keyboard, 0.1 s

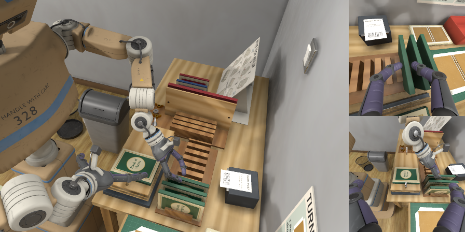R -133 631 442, 24 58 78, 96 0 -30, 126, tips 0 -96 130, 0 96 132. L 71 777 509, 59 69 -43, -44 -17 -88, 20, tips 0 18 146, 0 -18 147. Base. Camera 914, 4 69 72, 100 -6 0

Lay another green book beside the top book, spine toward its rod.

L> d5 f6 s2 x5 thumb 0 -5 0 index 0 5 0
